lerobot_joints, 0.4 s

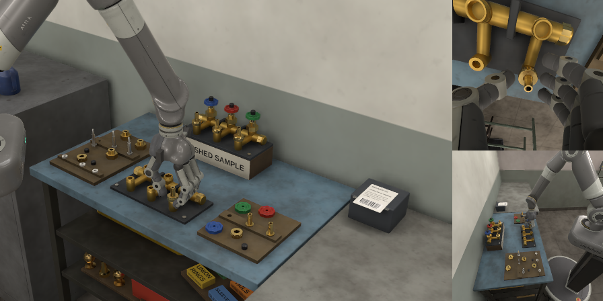R joints -7 34 -2 119 -6 31 34, 520 42 66, 0 0 -100, 78 -63 0, 37, tips 0 -31 176, 30 29 178, 0 29 178, -30 29 178. Torso joints 809. Base. Camera 324 -1283 917, 22 85 -48, 97 -24 2
{"j1.pos": -6.9, "j2.pos": 33.5, "j3.pos": -2.0, "j4.pos": 119.4, "j5.pos": -5.7, "j6.pos": 31.2, "j7.pos": 34.3, "grip.pos": 24, "thumb_x.pos": 0.0, "thumb_y.pos": -31.3, "thumb_z.pos": 175.6, "index_x.pos": 30.3, "index_y.pos": 28.8, "index_z.pos": 178.3, "middle_x.pos": 0.0, "middle_y.pos": 29.0, "middle_z.pos": 177.8, "ring_x.pos": -30.3, "ring_y.pos": 28.7, "ring_z.pos": 178.3, "t1.pos": 808.8, "forward.pos": 0.0, "left.pos": 0.0, "turn_left.pos": 0.0}

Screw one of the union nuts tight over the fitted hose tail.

{"j1.pos": 3.4, "j2.pos": 34.1, "j3.pos": 9.8, "j4.pos": 119.0, "j5.pos": -20.3, "j6.pos": 32.4, "j7.pos": -3.8, "grip.pos": 24, "thumb_x.pos": 0.0, "thumb_y.pos": -32.4, "thumb_z.pos": 176.0, "index_x.pos": 30.3, "index_y.pos": 28.0, "index_z.pos": 177.6, "middle_x.pos": 0.0, "middle_y.pos": 28.7, "middle_z.pos": 177.7, "ring_x.pos": -30.3, "ring_y.pos": 28.0, "ring_z.pos": 177.6, "t1.pos": 808.7, "forward.pos": 0.0, "left.pos": 0.0, "turn_left.pos": 0.0}
